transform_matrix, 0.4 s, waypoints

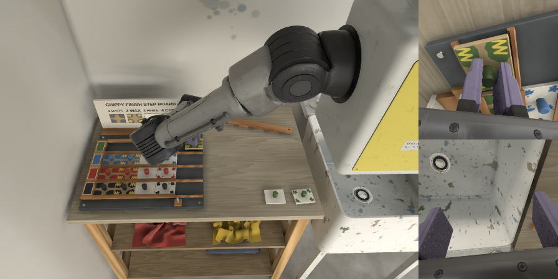R 221 -185 1028, -2 13 -99, -24 96 13, 94. L 382 432 876, 0 0 -100, -91 42 0, 16. Base. Camera -408 394 1743, 67 -2 -74, -2 -100 0
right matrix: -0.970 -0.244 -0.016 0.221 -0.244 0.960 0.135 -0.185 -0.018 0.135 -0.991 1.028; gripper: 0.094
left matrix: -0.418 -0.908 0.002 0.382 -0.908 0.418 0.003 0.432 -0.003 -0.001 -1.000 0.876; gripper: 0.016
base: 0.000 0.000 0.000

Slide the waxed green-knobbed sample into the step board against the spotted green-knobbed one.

left matrix: -0.418 -0.908 0.002 0.382 -0.908 0.418 0.003 0.443 -0.003 -0.001 -1.000 0.861; gripper: 0.000
